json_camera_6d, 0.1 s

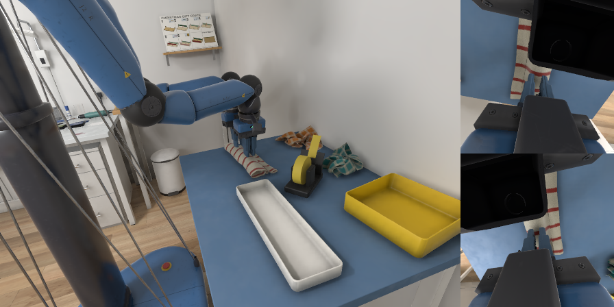R 66 -6 809, 4 84 54, 93 -23 29, 11. L 34 -40 890, 15 94 30, -93 23 -28, 14. Base. Camera 397, -10 -90 -42
{"right": {"position": [0.066, -0.006, 0.809], "rotation": [-0.366, -0.486, 0.794, 0.930, -0.231, 0.287], "gripper": 0.011}, "left": {"position": [0.034, -0.040, 0.890], "rotation": [0.335, 0.237, -0.912, -0.931, 0.232, -0.281], "gripper": 0.014}, "base": [0.000, 0.000, 0.000]}

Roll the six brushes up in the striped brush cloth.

{"right": {"position": [0.067, -0.006, 0.809], "rotation": [-0.366, -0.485, 0.794, 0.929, -0.233, 0.287], "gripper": 0.032}, "left": {"position": [0.034, -0.040, 0.890], "rotation": [0.335, 0.236, -0.912, -0.931, 0.233, -0.281], "gripper": 0.031}, "base": [0.000, 0.000, 0.000]}
